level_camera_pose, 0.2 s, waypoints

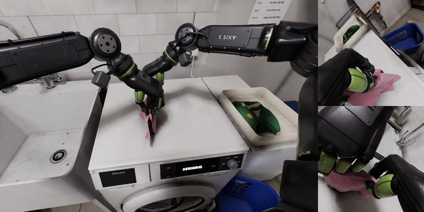R -26 313 421, -5 100 -1, -100 -5 2, 0, tips 16 43 122, 21 58 125, 5 59 124, -12 55 122, -27 57 109. L -30 309 314, -4 100 1, -100 -4 1, 0, tips 15 -41 123, 22 -55 125, 4 -56 124, -12 -50 121, -28 -53 109. Base. Head -18 42. Camera 1318, 0 67 74, 100 0 0
R493578355495600499400495502000t500500500i500500500m500500500r500500500l500500500 L492577328496600501400496501000t500500500i500500500m500500500r500500500l500500500 B500500500 E500500

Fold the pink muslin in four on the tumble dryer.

R497580355494600499400494502000t500506498i499495499m500498499 L496580329496600500400496501000t501491497i499507497m500502499r500499500
